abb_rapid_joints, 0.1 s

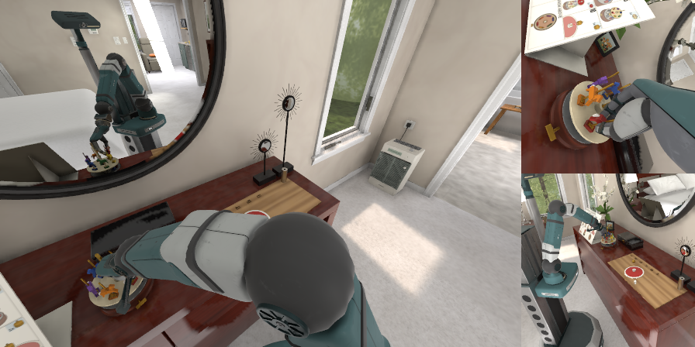R joints -67 20 107 8 -18, 283 549 119, 22 7 -97, 15 98 10, 7, tips 15 36 125, 20 59 125, 4 58 125. Torso joints 489. Base. Camera 27 174 675, 80 0 -60, 0 -100 0
MoveAbsJ [-67.5,20.0,107.4,8.2,-17.6], vmax, fine, tool0;
g_MoveTo 7.4;
Set_thumb [15.0,35.8,124.6];
Set_index [20.5,58.5,125.1];
Set_middle [4.3,57.9,124.8];
Set_torso [489.4];
Set_base [0.0,0.0,0.0];

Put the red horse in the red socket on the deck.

g_MoveTo 0.0;
Set_thumb [15.0,41.8,122.6];
Set_index [20.5,55.5,124.1];
Set_middle [4.3,54.9,123.8];
Set_base [0.3,0.0,0.0];
